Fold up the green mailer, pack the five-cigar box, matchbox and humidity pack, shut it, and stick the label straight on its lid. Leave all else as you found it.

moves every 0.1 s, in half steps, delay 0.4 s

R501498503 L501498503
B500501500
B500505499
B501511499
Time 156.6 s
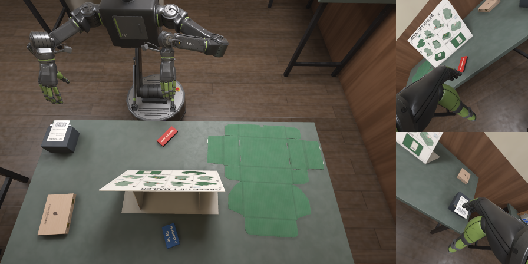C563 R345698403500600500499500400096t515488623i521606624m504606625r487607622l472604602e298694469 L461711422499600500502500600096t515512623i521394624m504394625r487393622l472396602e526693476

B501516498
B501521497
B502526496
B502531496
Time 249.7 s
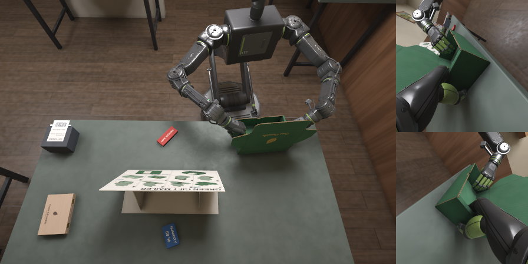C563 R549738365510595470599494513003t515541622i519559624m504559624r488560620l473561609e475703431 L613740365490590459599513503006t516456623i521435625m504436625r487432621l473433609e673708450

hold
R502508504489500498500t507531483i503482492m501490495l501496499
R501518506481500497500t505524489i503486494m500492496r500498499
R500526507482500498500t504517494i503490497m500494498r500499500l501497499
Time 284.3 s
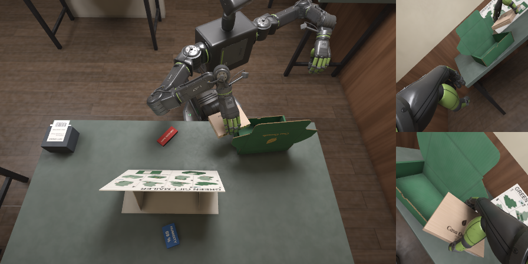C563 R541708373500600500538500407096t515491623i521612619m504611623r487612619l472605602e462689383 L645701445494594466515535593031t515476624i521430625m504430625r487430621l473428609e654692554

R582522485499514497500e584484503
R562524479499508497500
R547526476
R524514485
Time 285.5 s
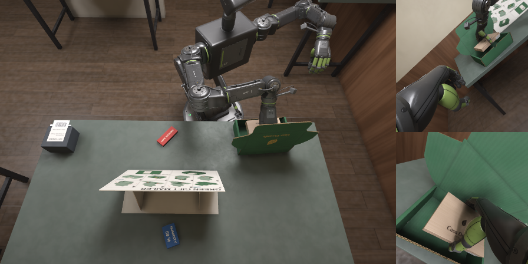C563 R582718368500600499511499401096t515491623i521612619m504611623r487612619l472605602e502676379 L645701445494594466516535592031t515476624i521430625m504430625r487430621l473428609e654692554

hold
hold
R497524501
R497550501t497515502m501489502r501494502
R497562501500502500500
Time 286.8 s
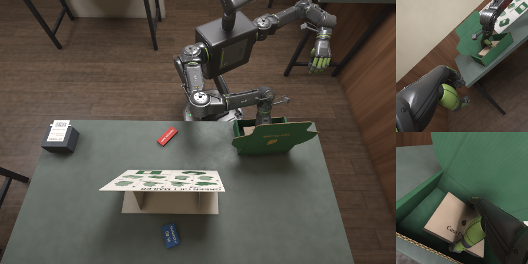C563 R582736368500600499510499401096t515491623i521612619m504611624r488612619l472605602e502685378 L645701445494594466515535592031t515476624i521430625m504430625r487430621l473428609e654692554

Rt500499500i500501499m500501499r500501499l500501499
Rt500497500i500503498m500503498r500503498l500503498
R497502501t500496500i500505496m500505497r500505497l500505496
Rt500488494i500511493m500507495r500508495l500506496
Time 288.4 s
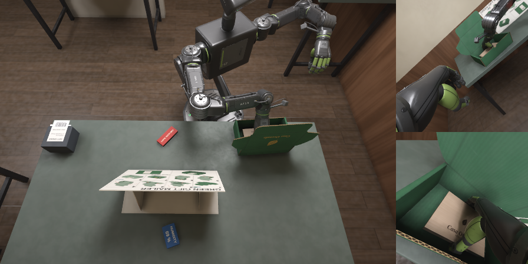C563 R582740368500600499510499401096t516492622i521614617m504613620r487615617l473609599e502687378 L645701446494594466515535592031t515476624i521430625m504430625r487430621l473428609e654692554

R496408499t499508502i500496502e496452507
R479406510t499506502i500499501m500495502r500499500l500499500e483448508
R458416520500498500500t499503501i500501500m500496501e465460506
R426442528500496500500t500501500i500503499m500498501r500501500e433474503
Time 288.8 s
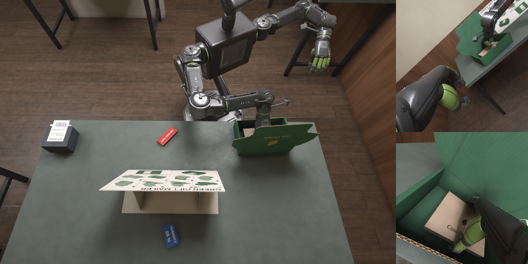C563 R582736367500600499510499401096t516492622i521614618m504613621r487614618l472608600e502685378 L645701445494594466515535593031t515476624i521430625m504430625r487430621l473428609e654692554

R398466530500492500500t500502500i500501499r500501500
R382484522500484500500t500510502i500496501m501495501r500499500
R376494509502478501500t500516503i500493503m501494501r500497501
R375498503502474501500i500494502
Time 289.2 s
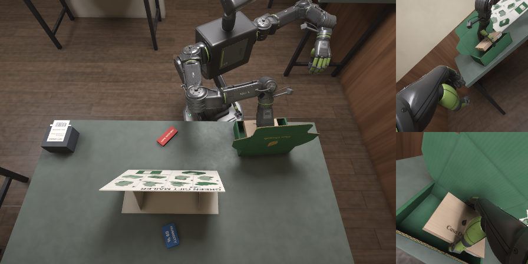C563 R578718368500600499511499401096t515490623i521614618m504612622r487613618l472608599e498676379 L645701446494594466515535593031t515476624i521430625m504430625r487430621l473428609e654692554

R376500502502474501500t499516503i500493503m500492502r500498501l500499501
R376500502502474501500
R377498500501472498500
R377498500501472498500t500517502r500497501l500499501
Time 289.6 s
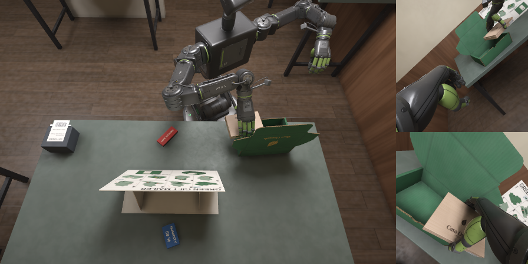C563 R554713372500600499522499402096t515491623i521613618m504612622r487613618l472608599e472677381 L645701445494594466516535592031t515476624i521430625m504430625r487430621l473428609e654692554

R375500500500474500500
R376500499502474501500
R377498500500472500500e433544619
R379498498500472500500e452544605
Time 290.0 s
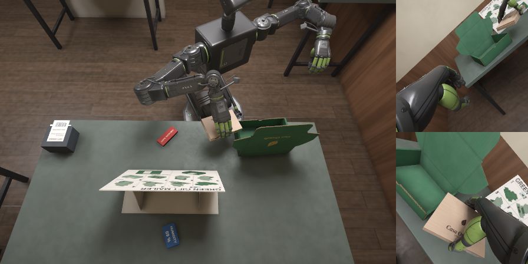C563 R527713371501600499541499409096t515491623i521613619m504612623r487613618l472607600e441686396 L645701446494594466515535592031t515476624i521430625m504430625r487430621l473428609e654692554

R379498498500474500500e469540590
R381500498500474500500e480536573
R389504498499474502500
R412514499501480503500
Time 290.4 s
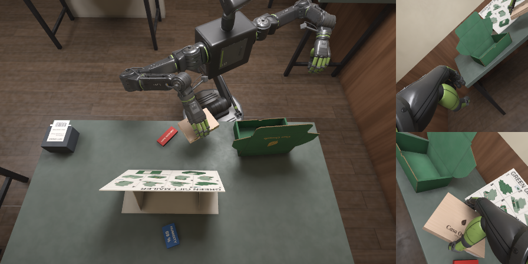C563 R499713371501600499559499419096t516492623i521613619m504612623r487613618l472606601e421695421 L645701446494594466516535592031t515476624i521430625m504430625r487430621l473428609e654692554

R439524498499486502500
R469542499500492500500
R491548499
R500530500501500503500t498517503i500492503r500497501
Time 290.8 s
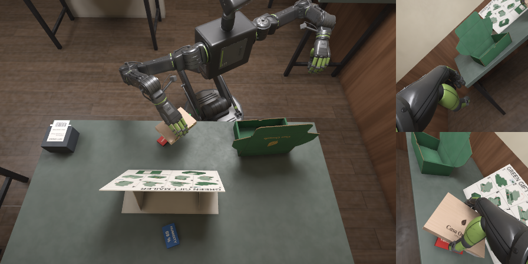C563 R473714370501600499573499432096t516492623i521613619m504612623r487613618l472606601e415703438 L644701446494594466516535592031t515476624i521430625m504430625r487430621l473428609e654692554

R503508499
hold
hold
Ri499493503m501493501
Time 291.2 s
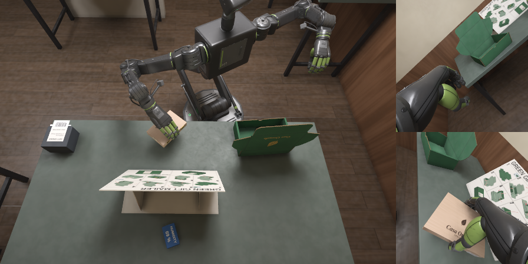C563 R464722370501600499577499437096t516492623i521613619m504612623r487613618l472606601e414706445 L644701446494594466516535592031t515476624i521430625m504430625r487430621l473428609e654692554

R501498498
R502498497
R505498496
Rt500517502r500496502
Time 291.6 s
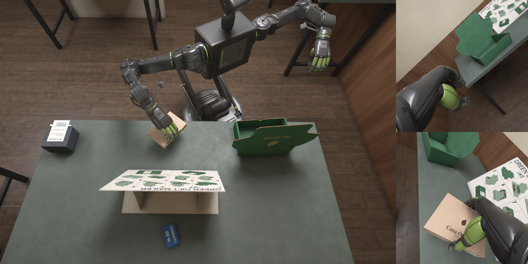C563 R464723370500600499577500437096t515491623i521612619m504612623r487613618l472606601e414706445 L644701446494594466516535592031t515476624i521430625m504430625r487430621l473428609e654692554

hold
hold
R511468498500502500500m501494500r500495502
R528440497500504500500
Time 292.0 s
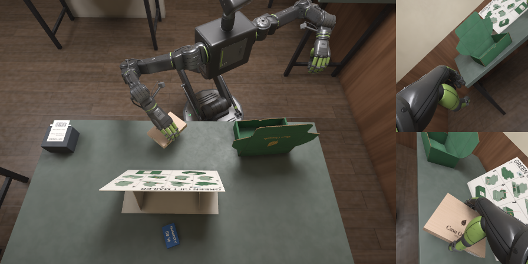C563 R464723370500600499577500437096t515491623i521613619m504612623r487613618l472606601e414705445 L644701446494594466516535592031t515476624i521430625m504430625r487430621l473428609e654692554

R567452497500514500500e508484452
R604480495502522501500e510482442
R624492494500526500500
R629496495500526500500t500518503i500493502r501494502
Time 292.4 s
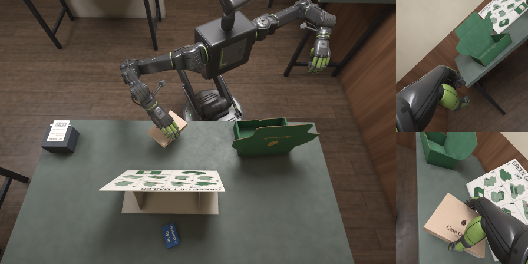C563 R466719370500600499577499436096t515491623i520613620m504612623r487612619l472606601e414705444 L644701446494594466516535592031t515476624i521430625m504430625r487430621l473428609e654692554

R629496495500528500500
R629498495500528500500
R629496495500528500500e576454382
R629496495500528500500e595448383
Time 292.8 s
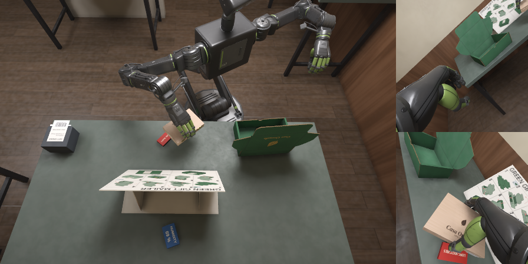C563 R489714369500600499566499424096t515491623i520613620m504612622r487612619l472606601e417700431 L645701446494594466515535592031t515476624i521430625m504430625r487430621l473428609e654692553

R629496495500528500500
R629498495500528500500
R629496495498526499500
R628496496498526499500
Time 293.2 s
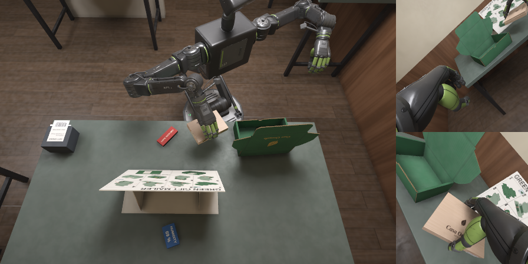C563 R517714369500600499549500413096t516491623i520612619m505612622r487612619l472606601e429691407 L645701446494594466516535592031t515476624i521430625m504430625r487430621l473428609e654692554

R628496496500528500500e651462454
R628496496500526500500
R617500494498522499500t498518502m500495501
R602508491498516499500
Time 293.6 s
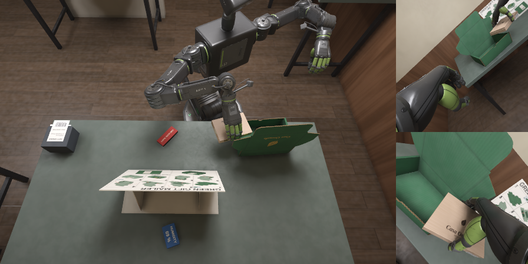C563 R545714369500600499530499405096t516491623i520612619m505612622r487612619l472606601e457681386 L645701445494594466515535593031t515476624i521430625m504430625r487430621l473428609e654692554

R580518484498510499500
R557524480
R529516486
hold
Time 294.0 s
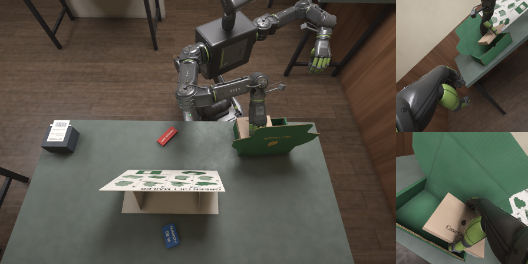C563 R575715368499600500511500401096t516491623i520612619m504612622r487612619l472606601e496675379 L645701446494594466515535593031t515476624i521430625m504430625r487430621l473428609e654692554

R497498501
hold
hold
hold
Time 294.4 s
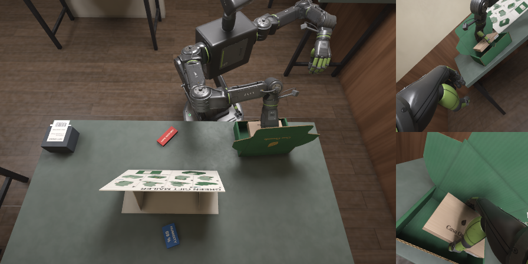C563 R583718365499600499509499400096t516491623i520612619m504612622r487612619l472606601e504677379 L645701445494594466515535593031t515476624i521430625m504430625r487430621l473428609e654692554

R496496502
hold
R496496502
hold
hold
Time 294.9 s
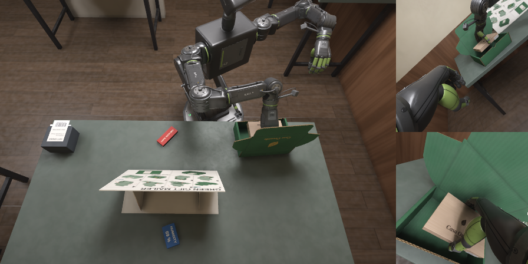C563 R583719365500600499509499400096t516491623i520612619m504612622r487612619l472606601e503677379 L645701445494594466515535592031t515476624i521430625m504430625r487430621l473428609e654692554

R498522496t497518503i501493503
R499550494500498500500
R499562497e499526494
R498560499e501526496
R497554501e498524496
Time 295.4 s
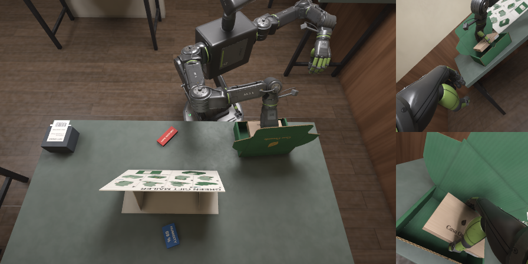C563 R583719365500600499509499400096t516491623i520612619m504612622r487612619l472606601e503677379 L645701445494594466515535593031t515476624i521430625m504430625r487430621l473428609e654692554

R497548501
R497536501t500519502i500493502
R497528501
R497514501
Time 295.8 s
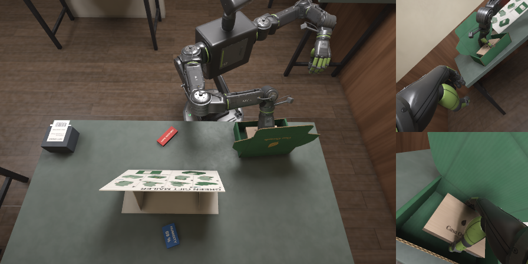C563 R583732365500600499510499401096t514491623i521612620m504612622r487612619l472606601e503682378 L645701445494594466515535593031t515476624i521430625m504430625r487430621l473428609e654692554

R497504501t500514503i500495502m500496501r500495502
Rt500504501i500498501m500499500r500498501
Rt500499499i500501499m500501499r500501499l500501499
Rt500497498i500503498m500503498r500503498l500503498
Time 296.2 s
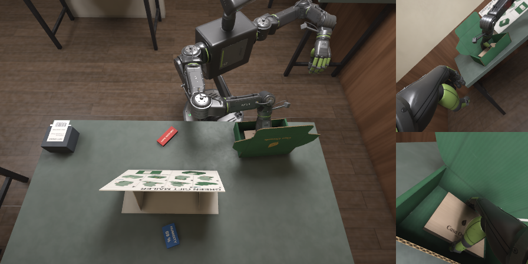C563 R583740365500600499510499401096t515491623i521612619m505612622r487612619l472606601e503687378 L645701446494594466515535592031t515476624i521430625m504430625r487430621l473428609e654692554

Rt500495497i500505496m500505496r500505497l500505496
Rt500489495i500507496m500506496r500506496l500508494
Ri500505498m499506497r500504497
Rt499493497i500500501m499505498
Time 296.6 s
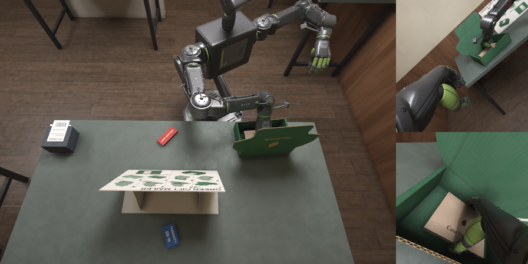C563 R583740365500600498510498401096t515489622i521613619m505612621r487613618l472607601e503687378 L645701446494594466515535592031t515476624i521430625m504430625r487430621l473428609e654692554

R498498499t499493497i500497502m499505498
R498498496t500492496m499505498
R499498494t501491496m499506498
Rt502490496
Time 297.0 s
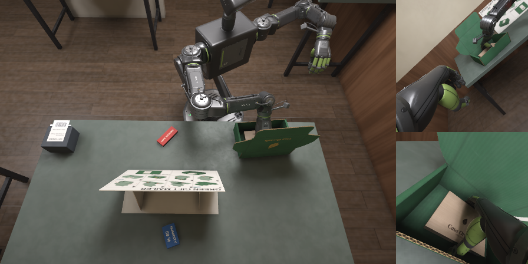C563 R583740365500600499510499401096t515482619i521620615m504616618r487619614l472615594e503687378 L645701445494594466515535593031t515476624i521430625m504430625r487430621l473428609e654692554

Rt502490495m500507497
R498498499t501496498m500503499
Rt501503501i500497502m501500500
Rt501511504i500493503m500498501
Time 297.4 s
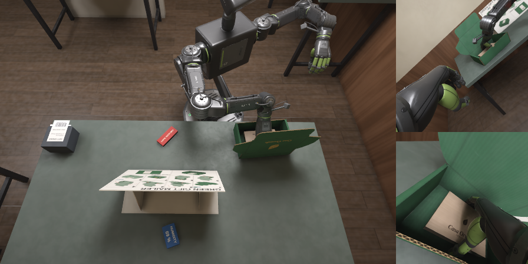C563 R583740364500600499510499401096t514481618i521617617m504616619r487619614l472615594e503687378 L645701446494594466515535592031t515476624i521430625m504430625r487430621l473428609e654692554

Rt501513504i500492503m500497501
Rt500492496i500503499m500503499
Rt498486494i500507497
R497498501t498484493i500508496m500505498r500501499l500501499
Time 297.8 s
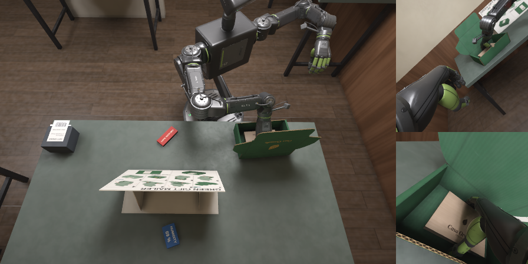C563 R583740364500600499510499401096t515482619i521616618m504616619r487619614l472615594e503687378 L645701445494594466515535592031t515476624i521430625m504430625r487430621l473428609e654692554

R497490501t500491496i500503498m500505498
R497482501t501491495m500506497
R498476499t502491494m499508496
R497474501t502490494m499510496
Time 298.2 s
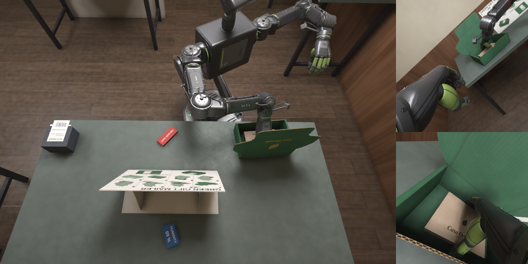C563 R583740364500600499510499401096t515481618i521618617m504616619r487619614l472615594e503687378 L645701445494594466515535593031t515476624i521430625m504430625r487430621l473428609e654692554

R499472502t501489493m499512495
R499474502t500491495m500506499r500494504l499496503
R497484501t500494497m500502499r501500500l499502499
R497492501t500496498
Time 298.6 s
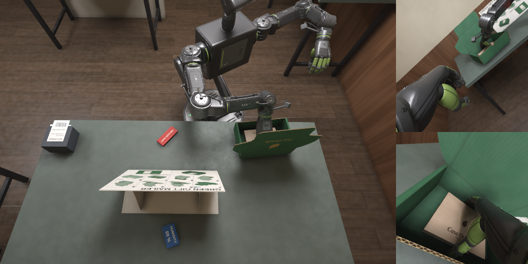C563 R583737364500600499510499401096t515479618i521619616m504613619r487620613l472615594e503686378 L645701445494594466515535593031t515476624i521430625m504430625r487430621l473428609e654692554

hold
Rm500501500
hold
Rm500499501r500498502l500499500
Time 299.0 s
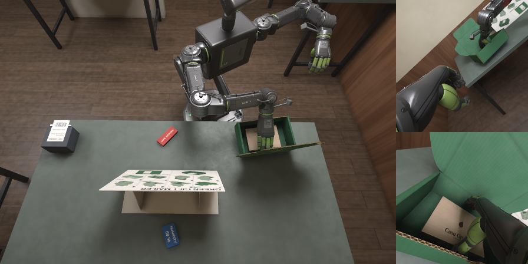C563 R583733364500600499510499401096t515474615i521619616m504619618r488618615l472613596e503684378 L645701445494594466515535592031t515476624i521430625m504430625r487430621l473428609e654692554

R499502502t500498499
R499506502r499495503l500497502
R498508503i500500501
R497506505m500499501r500496503l499499501
R497500505t500499499i500499501r500497502l499500500
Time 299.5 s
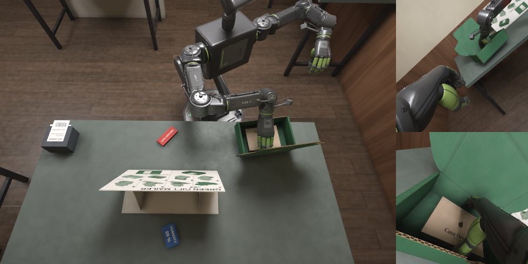C563 R583733364500600499510499401096t515474615i521619616m504618618r488619614l472614595e503684378 L645701445494594466515535593031t515476624i521430625m504430625r487430621l473428609e654692554

R498494503m500499501r500497502l499500500
R498482503
R498472503t500499499i500499500m500500501l500499501e501480503
R498458503
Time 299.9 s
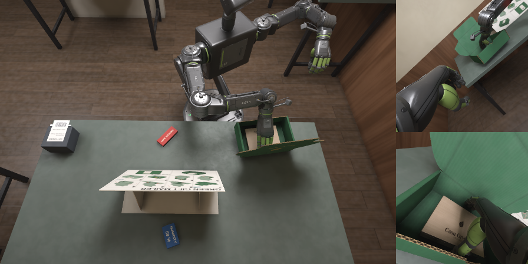C563 R583735365500600499510499401096t515475616i521618617m504617619r487614618l472610599e503685378 L645701445494594466515535593031t515476624i521430625m504430625r487430621l473428609e654692554

R497448505
R497440508t500499500i500499501m500500499r500499501
R499440509m500499500l500499500
R498462506r500499501
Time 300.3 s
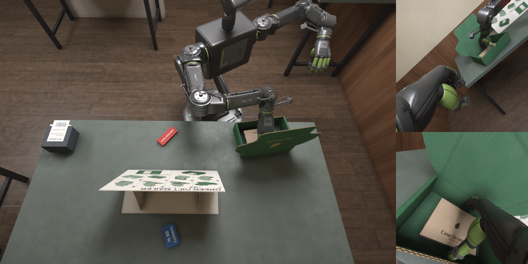C563 R583731365500600499510499401096t515477616i521617617m504614621r487612619l472609599e503683378 L645701445494594466515535592031t515476624i521430625m504430625r487430621l473428609e654692554

Rr500499500
R497498501t500506505i500490506m500490505r500488502l500492505
Rt500511507i500488506m500488504r500487502l500491506
Ri500486506m500488503r500492501
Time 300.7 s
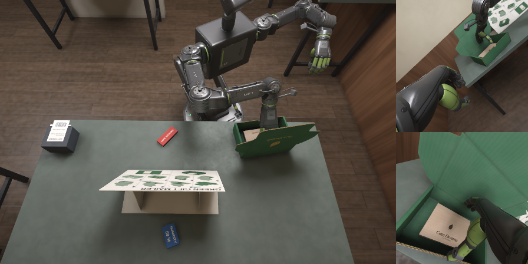C563 R583719367500600499510499401096t515476616i521616618m504614621r487611620l472607600e503677379 L645701446494594466515535592031t515476624i521430625m504430625r487430621l473428609e654692554

Rt500512505i500488503m500491501r500496500
Rt500511503i500494501m500497500r500499500
Rt500503501i500504499m500499500r500499500
Rt500505500i500501500m500498500
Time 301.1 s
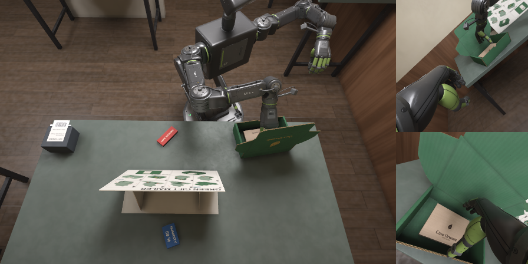C563 R583718367500600499510499401096t515483621i521606624m504604625r487599622l472600605e503677379 L645701445494594466515535593031t515476624i521430625m504430625r487430621l473428609e654692554

R496498499t500502500m500499500
hold
Rt500501500i500497500m500499500
Rt500502500i500501500
